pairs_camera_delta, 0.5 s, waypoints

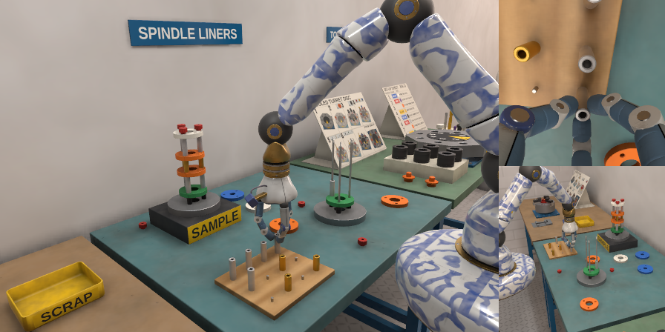R 66 160 866, 4 96 29, -34 -26 90, 11, tips 0 -13 147, 12 7 147, -11 7 148. Base. Camera 1289, -4 -96 -29

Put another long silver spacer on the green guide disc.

position x=+0 y=-15 z=-3 rotation rx=+0.0 ry=-0.5 rz=-0.2 grip=-11 thumb thumb_x=+0 thumb_y=+3 thumb_z=-2 index index_x=-4 index_y=-2 index_z=-3 middle middle_x=+5 middle_y=-3 middle_z=-3 | base forward=+0 left=+0 turn_left=+0.0
